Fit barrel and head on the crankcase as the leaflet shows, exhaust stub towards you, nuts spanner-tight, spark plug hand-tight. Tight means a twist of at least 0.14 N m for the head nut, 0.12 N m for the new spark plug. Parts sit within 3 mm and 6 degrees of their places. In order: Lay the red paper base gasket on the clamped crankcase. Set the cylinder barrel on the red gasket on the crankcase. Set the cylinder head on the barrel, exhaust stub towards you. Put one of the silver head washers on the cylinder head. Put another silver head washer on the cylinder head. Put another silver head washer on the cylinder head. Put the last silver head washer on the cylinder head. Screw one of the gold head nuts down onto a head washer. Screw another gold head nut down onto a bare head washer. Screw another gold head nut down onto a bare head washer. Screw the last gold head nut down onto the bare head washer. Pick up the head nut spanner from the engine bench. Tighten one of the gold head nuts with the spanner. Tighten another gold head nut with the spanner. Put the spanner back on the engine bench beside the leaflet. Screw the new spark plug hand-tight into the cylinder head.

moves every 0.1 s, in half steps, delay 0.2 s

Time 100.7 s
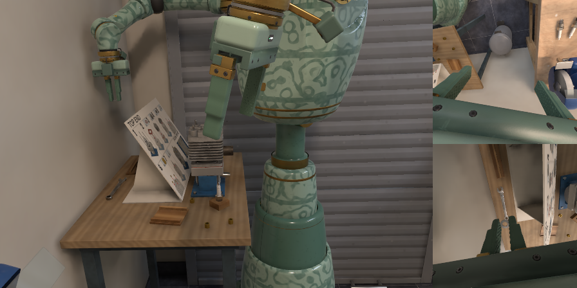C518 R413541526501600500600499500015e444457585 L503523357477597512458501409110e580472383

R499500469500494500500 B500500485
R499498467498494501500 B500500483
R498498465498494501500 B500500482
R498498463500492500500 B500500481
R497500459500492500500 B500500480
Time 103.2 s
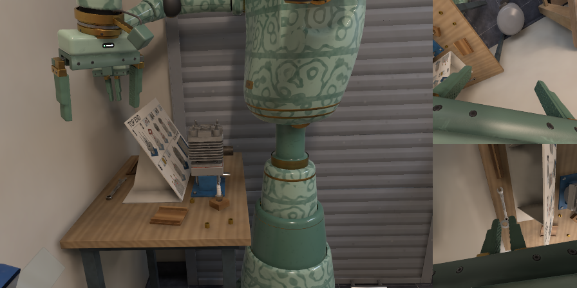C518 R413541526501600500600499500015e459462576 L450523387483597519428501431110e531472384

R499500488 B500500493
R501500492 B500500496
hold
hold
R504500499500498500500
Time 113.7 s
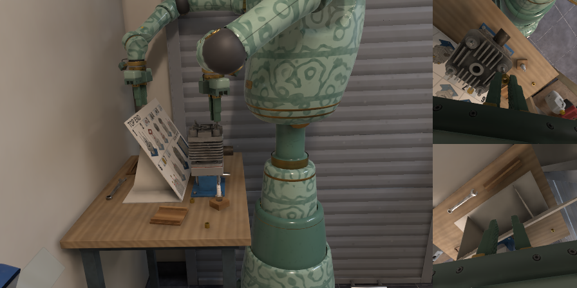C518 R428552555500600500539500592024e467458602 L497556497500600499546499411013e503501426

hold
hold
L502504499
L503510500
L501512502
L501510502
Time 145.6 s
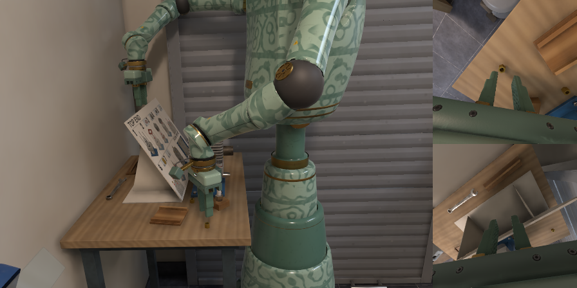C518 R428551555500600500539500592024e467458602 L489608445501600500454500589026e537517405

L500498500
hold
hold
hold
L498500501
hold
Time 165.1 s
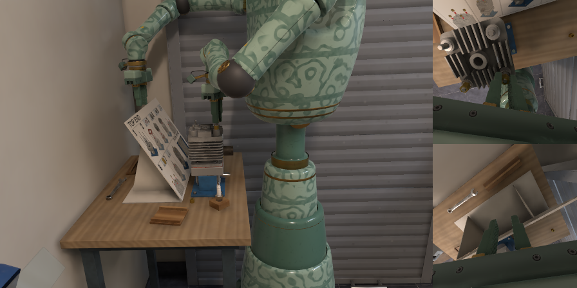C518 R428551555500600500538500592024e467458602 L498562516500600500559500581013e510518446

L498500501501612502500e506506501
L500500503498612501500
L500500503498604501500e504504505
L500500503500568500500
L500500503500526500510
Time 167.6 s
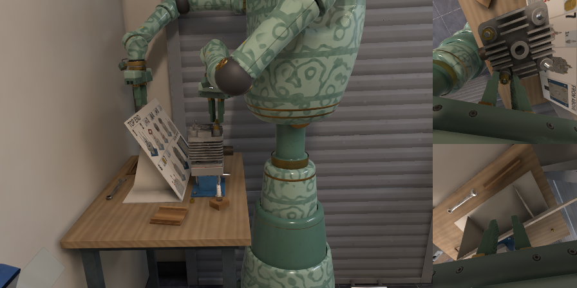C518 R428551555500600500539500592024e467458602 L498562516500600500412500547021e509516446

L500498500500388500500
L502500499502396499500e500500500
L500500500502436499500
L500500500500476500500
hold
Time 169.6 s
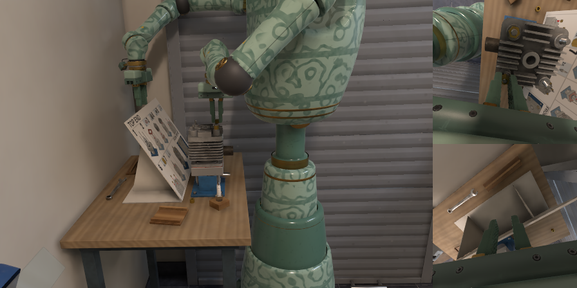C518 R428551555500600500539500592024e467458602 L498562516500600500402500521013e509516446

L499500498498614501500e504504502
L497500500498612501500
L497500500500612500500
L498500501500610500500e504506502
L498500501498612501500
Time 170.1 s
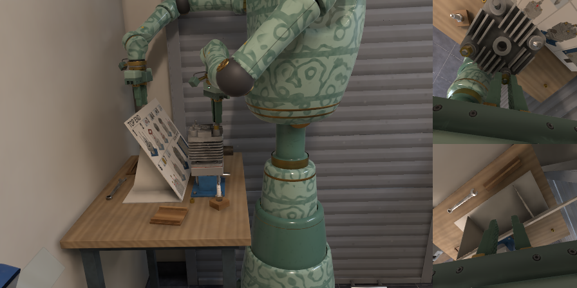C518 R428551555500600500539500592024e467458602 L498562516500600500469500595013e510517446

L498500501500612503500
L498500501501612502500e506504501
L498500501500612500500
L498500501500612500500e504506502
L498500501500610500500
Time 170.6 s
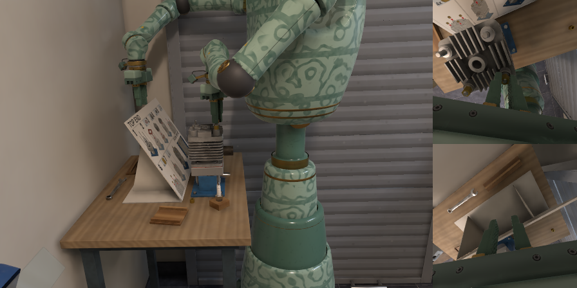C518 R428551555500600500539500592024e467458602 L498562516500600500567500574013e510518446

L498500501500612500500
L498500501500610500500e507504502
L500500503501604502500
L500500503501566502500
L500500503500524500510
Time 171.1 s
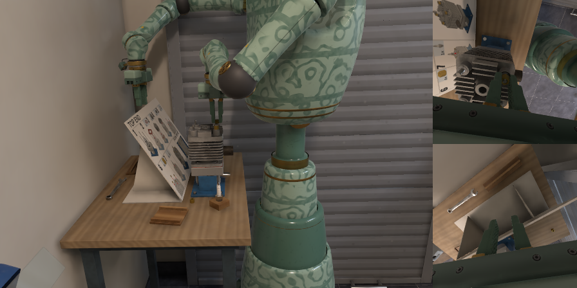C518 R428551555500600500539500592024e467458602 L498562516500600500598500480013e511518446

L500500503500504500508
L501500502500492500500
L502498499500452500500
L502498499500410500500e500500500
L500500500501392502500
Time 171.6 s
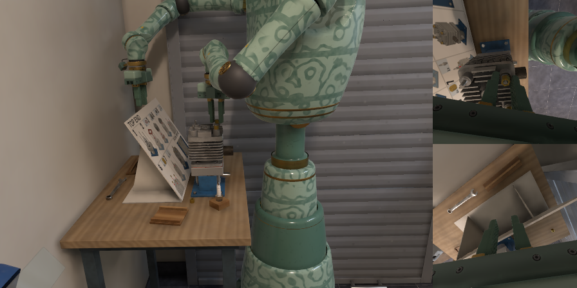C518 R428552555500600500539500592024e467458602 L498562517500600500594500467021e511518446

L501500502501388502500
L500498500500388500500e499500498
L502498499502388499500
L502500499502388499500
L500500500500388500500e499498498
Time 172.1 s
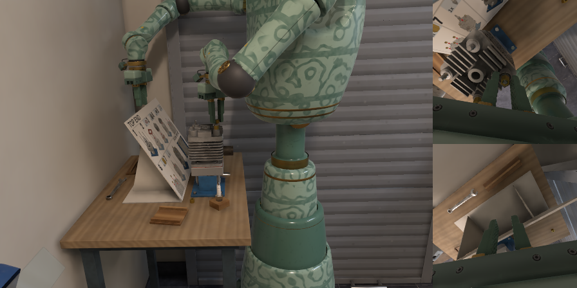C518 R428552555500600500539500592024e467458602 L498562516500600500579500562021e510518446

L500500500500388500500
L501500502500388500500
L502500499500390500500e499500498
L502498499502388499500
L500498500502388499500e500500500
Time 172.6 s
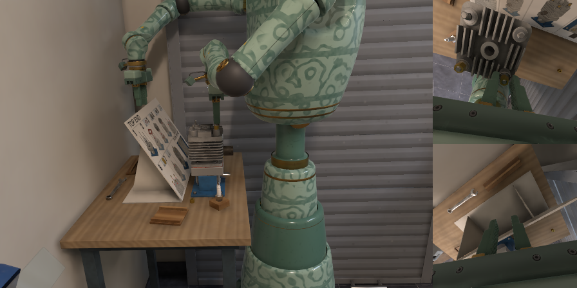C518 R428551555500600500539500592024e467458602 L498562516500600500486500599021e510517446

L500498500500388500500
L501500502500388500500
L501500502500388500500e500498500
L502500499500386500500
L502500499500388500500e499500498
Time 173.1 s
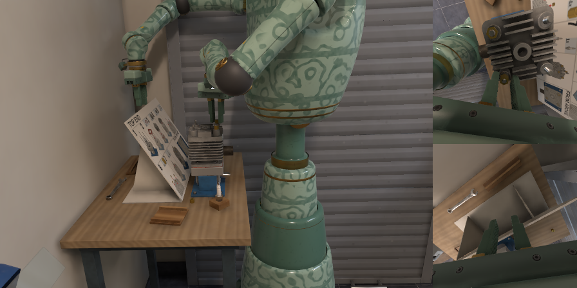C518 R428551555500600500539500592024e467458602 L498562516500600500407500537021e509516446

L500500500500388500500
L500498500502396499500e499500498
L500498500502434499500
hold
hold
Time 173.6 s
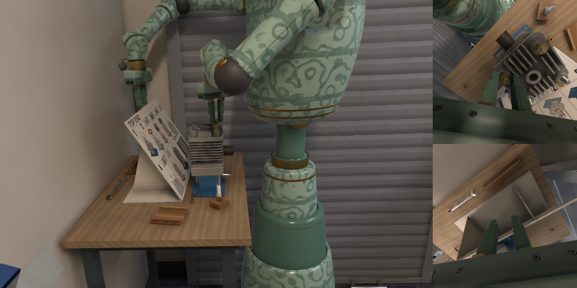C518 R428552555500600500539500592024e467458602 L498562516500600500418500443021e509516446

hold
L503500500498500501489
hold
hold
hold
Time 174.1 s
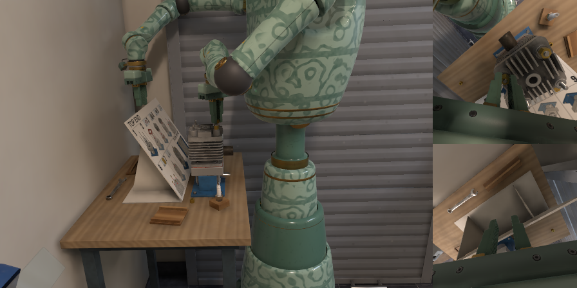C518 R428552555500600500539500592024e467458602 L498562516500600499420500439013e509516446

L500498500500526500500
L500498500500570500500
L500498500500600500500e504504499
L500498500500610500500
L500498500500612500500
L499498498498612501500e503504500
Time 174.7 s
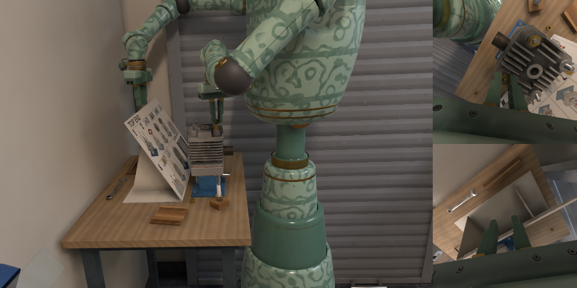C518 R428551555500600500539500592024e467458602 L498562516500600500402500479013e509516446

L499498498498614501500
L499498498498612501500
L497498500500612500500e503502500
L497498500500610500500
L497498500500610503500
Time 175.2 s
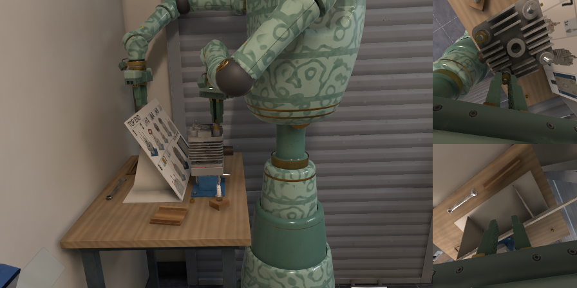C518 R428551555500600500539500592024e467458602 L499562516500600500434500575013e509517446

L497498500500612503500e503504500
L497498500500612503500
L498498501501612502500
L498498501500612500500e504502502
L497500502498612501500
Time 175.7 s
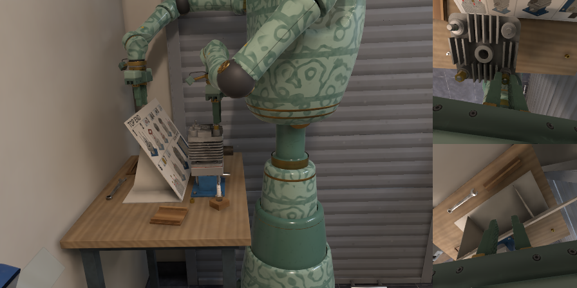C518 R428551555500600500538500592024e467458602 L499562516500600500531500595013e510518446

L497500502501612502500
L497500502501612502500e504504502
L498498501500610500500
L500498503498610501500e504504502
L500498503498586501500
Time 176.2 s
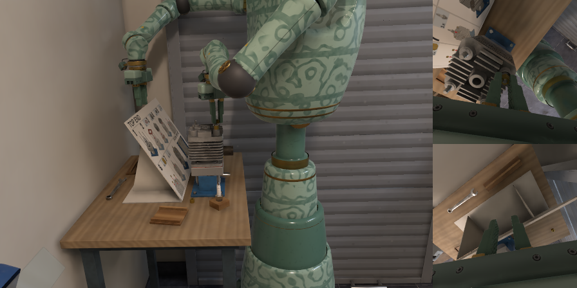C518 R428551555500600500539500592024e467458602 L498563516500600500598500520013e511518446

L500498503500544500500
L500498503500512500510
L500498503501500502508
hold
hold
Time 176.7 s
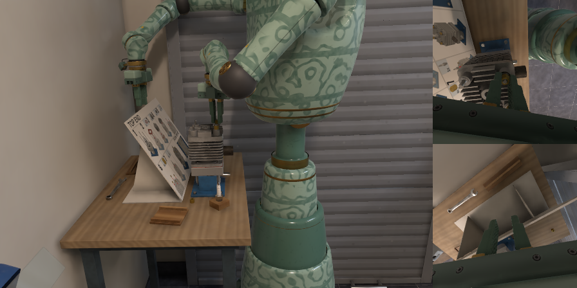C518 R428551555500600500539500592024e467458602 L498562516500600499592500460018e511518446

L502500499502474499500
L502500499502430499500
L500500500500398500500e498500501
L500500500500388500500
L501500502502388499500e500500500
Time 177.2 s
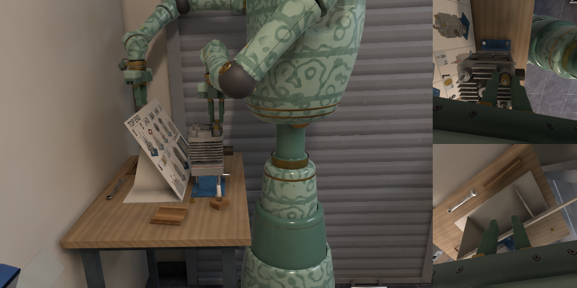C518 R428551555500600500539500592024e467458602 L498562516500600500599500483021e511518446

L502498499502388499500
L502498499500388500500e500500500
L500500500500390500500
L501500502500388500500
L500500500500388500500e497498500
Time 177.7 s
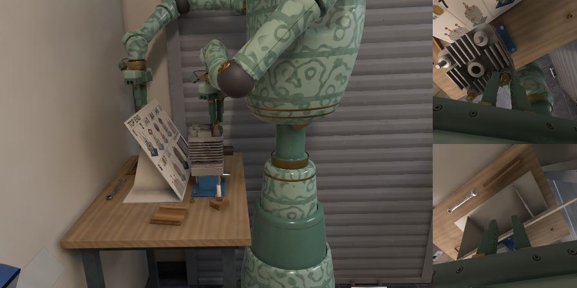C518 R428551555500600500539500592024e467458602 L498562516500600500564500577021e511518446

L502498499500388500500
L502498499500388500500e500500500
L501500502502388499500
L501500502503388500500
L500500500500388500500e499498498
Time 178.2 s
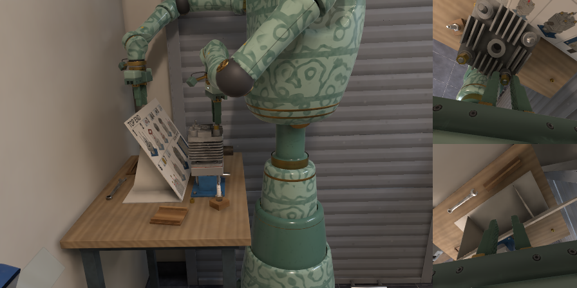C518 R428551555500600500539500592024e467458602 L498562516500600500465500594021e510517446

L502500499500388500500
L502498499500388500500
L500498500500388500500e497498500
L500500500502388499500
L501500502502388499500e500502500
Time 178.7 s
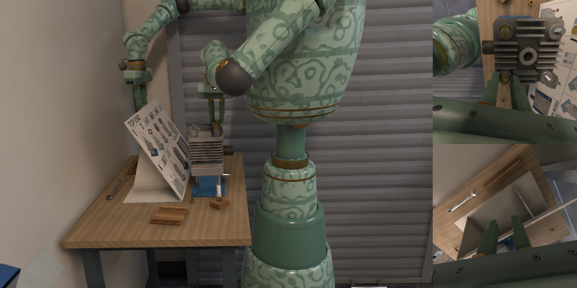C518 R428551555500600500539500592024e467458602 L498562516500600500401500517021e509516446

L500498500500414500500
L502500499500458500500
hold
hold
L500498500500500500500
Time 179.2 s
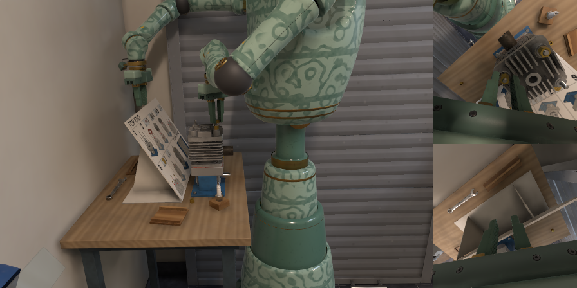C518 R428551555500600500538500592024e467458602 L498562516500600500420500440021e509516446

hold
hold
L503500500500500500489
hold
hold
hold
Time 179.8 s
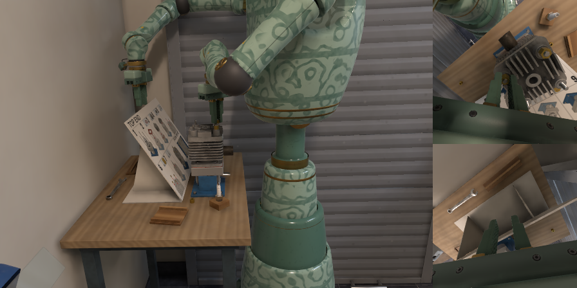C518 R428552555500600500539500592024e467458602 L498562516500600500420500440013e509516446

L500500500500524500500
L500500500500566500500e503502500
L500500500500596500500
L500500500498606501500e504504502
L500500500498606501500
L499500498498608501500
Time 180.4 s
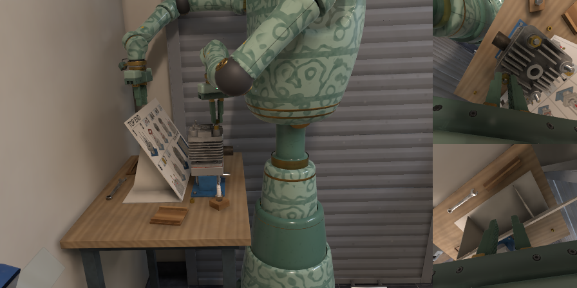C518 R428551555500600500539500592024e467458602 L498562516500600500403500477013e509516446

L499500498498608501500e503504500
L499500498498608501500
L499500498498606501500
L497500500498606501500e504502502
L497500500498606501500
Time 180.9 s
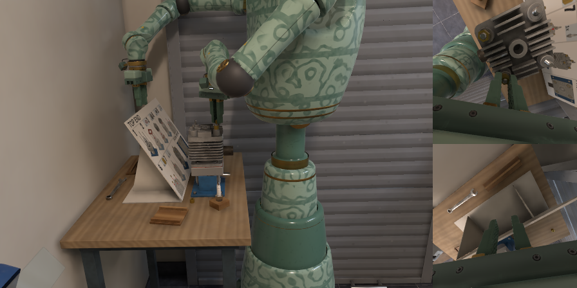C518 R428551555500600500539500592024e467458602 L498563516500600500428500570013e510517446

L497500500498608501500
L497500500500608500500e503504500
L498500501500608500500
L498500501501606502500
L498500501501606502500e504504502
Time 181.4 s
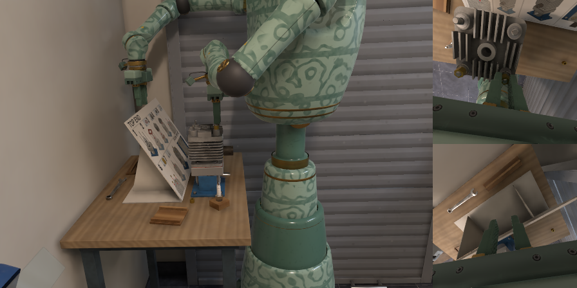C518 R428551555500600500539500592024e467458602 L499563516501600500520500598013e510517446

L498500501500594503500
L498500501500568503500
L498500501500550500500e504502502
L498500501500544500500
L498500501500544500500
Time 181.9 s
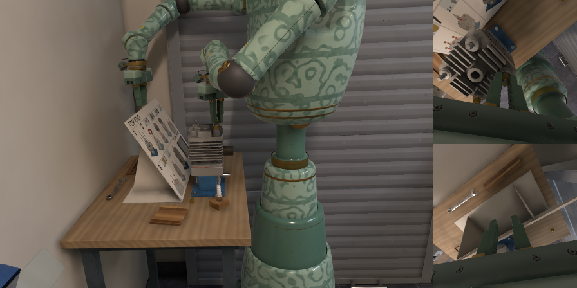C518 R428551555500600500539500592024e467458602 L498563516500600500588500548013e510518446

L500500503500544500500
L500500503500544500500
L500500503501542502500e504506502
L500500503501538502500
L500500500500484500500
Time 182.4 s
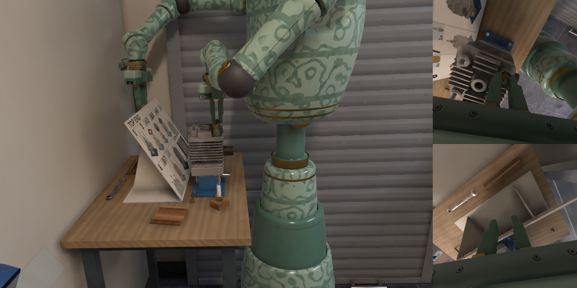C518 R428551555500600500539500592024e467458602 L498563516501600500600499509013e510518446

hold
hold
hold
hold
L500500500500498500510
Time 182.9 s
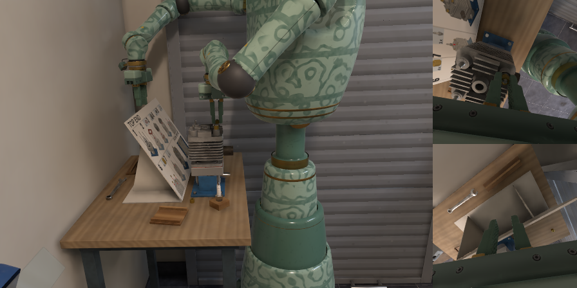C518 R428551555500600500539500592024e467458602 L498563516501600500600500507013e510518446

hold
hold
hold
L503488500
L502468499500498500500
L493460488500484500500
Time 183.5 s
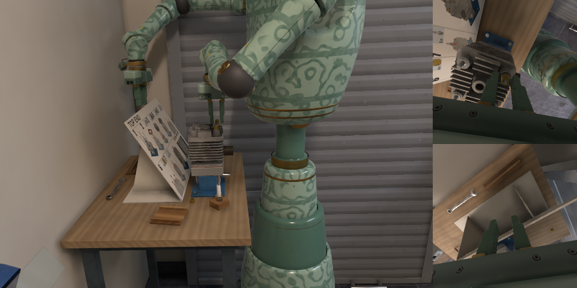C518 R428551555500600500539500592024e467458602 L498563516501600500600499508023e510518446

L484468472500458500500
L475480458500440500500
L473484452499430498500e494480456
L472486451499426498500
L471486449500426500500
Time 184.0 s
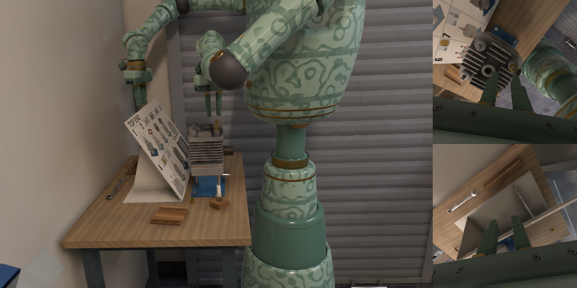C518 R428552555500600500539500592024e467458602 L495555511500600500594500535023e506512440

L471488449500426500500
L471488449500426500500
L472494454500426500500e505484464
L473506455499426498500e511494469
L474524457499426498503e518506474
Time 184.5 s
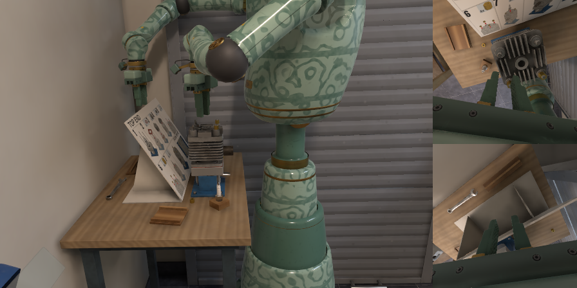C518 R428552555500600500539500592024e467458602 L487552497501600500550500587023e505505428

L475544461498426501500
L476564466498426501500
L477580467500426500500
L478592469500426500500
L480600470500426503500
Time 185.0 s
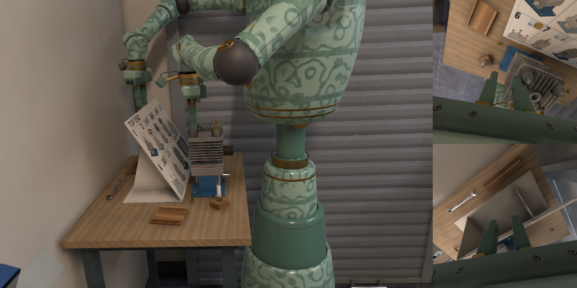C518 R428551555500600500539500592024e467458602 L480561486501600499481501598026e510508422

L482604473500428503500
L484606477501428502500
L493602488500438500500
L510598503498454501500
L518586514500474503500
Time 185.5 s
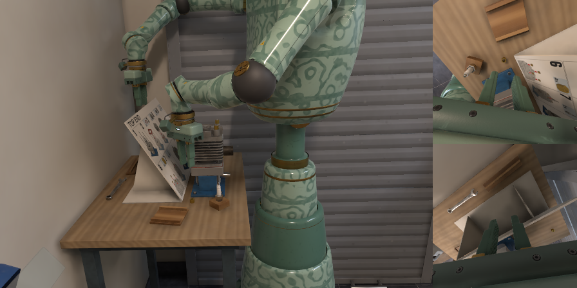C518 R428551555500600500539500592024e467458602 L474588478502600500423501563026e519518424

L515568513500490503500
L506542508
L504520505
hold
hold
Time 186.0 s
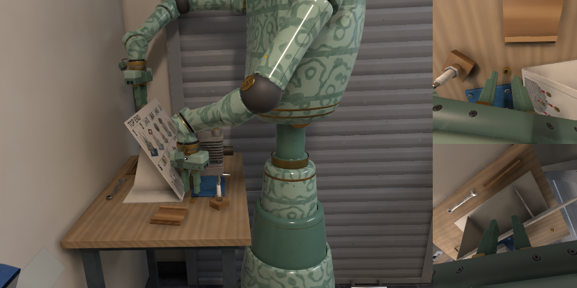C518 R428551555500600500539500592024e467458602 L477608480501600499410502544026e523525433

hold
L500512500500492500500
L498526501503486500500
L498526501503488500500
L500518500500494500500
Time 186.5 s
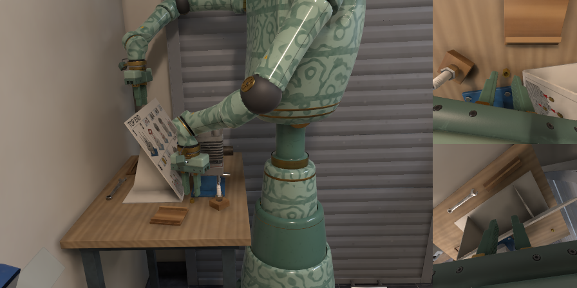C518 R428551555500600500539500592024e467458602 L477611480501600500409501541026e523525434

L500516500
L500514500
L500508500
hold
hold
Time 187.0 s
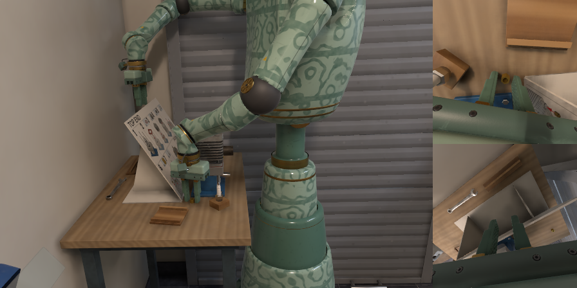C518 R428551555500600500539500592024e467458602 L477616480501600500407501537026e523526438

L502500499500500500484
hold
hold
hold
L500498500
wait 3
L500488500
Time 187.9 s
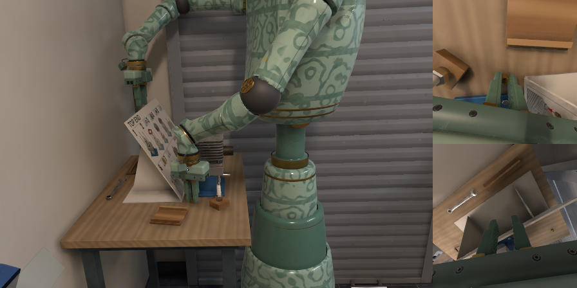C518 R428551555500600500539500592024e467458602 L477616480501600500407501537013e523526438

L503472500
L503456500500494500500
L501442502500486500500
L500422500500468500500
L501406502500450500500
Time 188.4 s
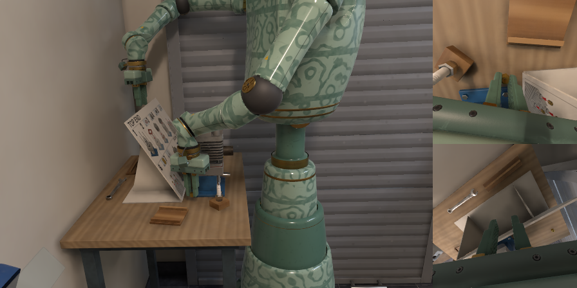C518 R428551555500600500539500592024e467458602 L477609480501600500406501534013e524526434

L500394500500438500500
L501388502500434497500
L503386508500430497500
L503388518499426498500
L505394536499424498500
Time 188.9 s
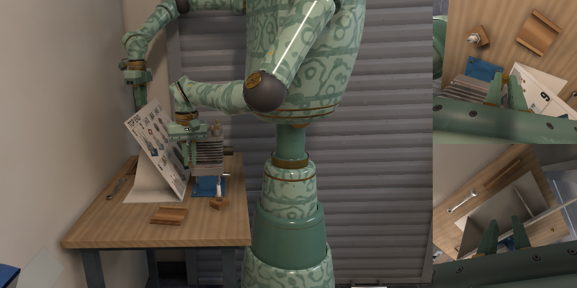C518 R428551555500600500539500592024e467458602 L477582480501600501401501485013e524523426

L507404555499426498500
L510420568499432498500
L510440571499440498500
L507472555502456499500
L507498535502474499500e492502529
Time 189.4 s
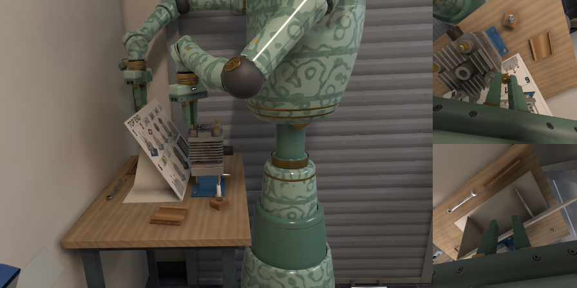C518 R428552555500600500539500592024e467458602 L478557493500600500432500427013e513515429

L505506516502488499500
hold
hold
L500500500500500500500
L500504500
L500506500
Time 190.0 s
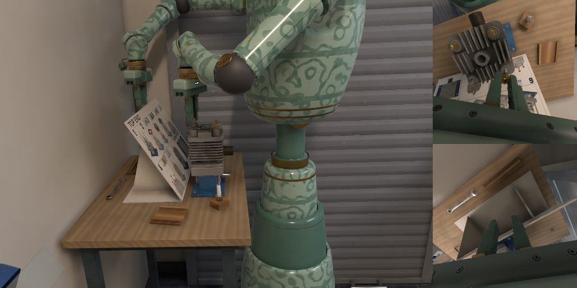C518 R428551555500600500539500592024e467458602 L479556499501600500446500416013e509514435

L500508500
L500510500
L502510499
L502508499
L500508500
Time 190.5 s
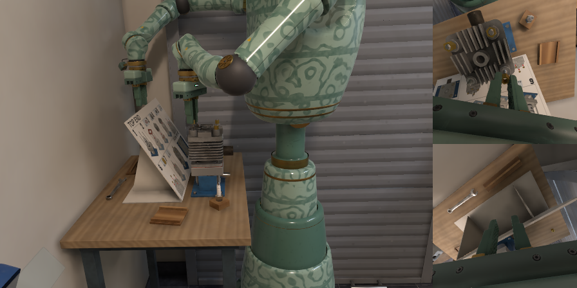C518 R428551555500600500539500592024e467458602 L479558500501600500446500416013e510515436

L501508502
L500500500
L500496500
hold
hold
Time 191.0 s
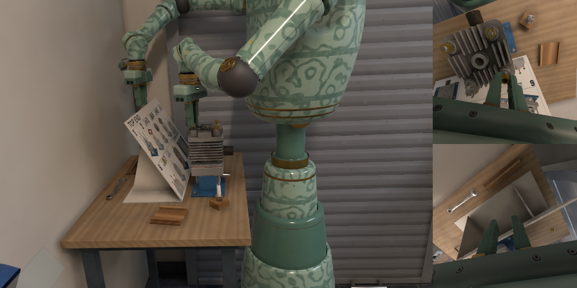C518 R428551555500600500539500592024e467458602 L479560499501600500446500416013e511516436

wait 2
L500500500
L500502500
L500504500
L500504500
L500504500
L500504500
